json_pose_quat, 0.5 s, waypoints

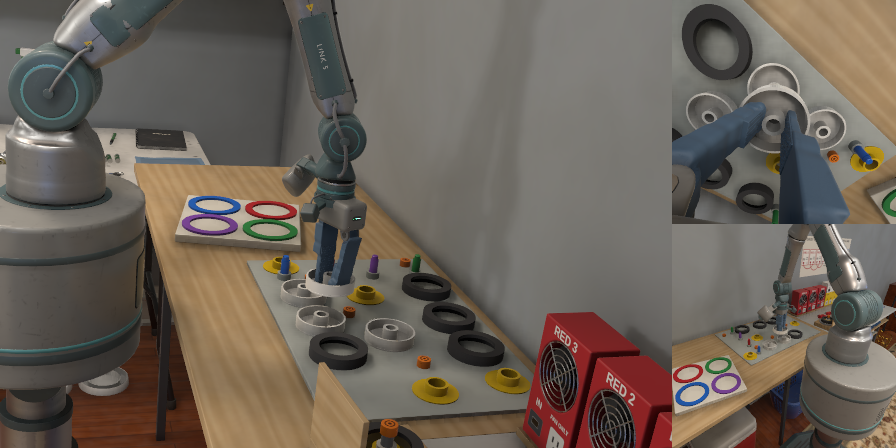R 475 -58 88, 0 -1 -100, -39 92 -1, 24. Base. Camera 40 -1373 676, 30 89 -33, 95 -28 11
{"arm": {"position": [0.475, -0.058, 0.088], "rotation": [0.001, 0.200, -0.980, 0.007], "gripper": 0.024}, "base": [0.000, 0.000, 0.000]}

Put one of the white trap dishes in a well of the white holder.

{"arm": {"position": [0.481, 0.148, 0.088], "rotation": [-0.002, 0.204, -0.979, 0.000], "gripper": 0.000}}
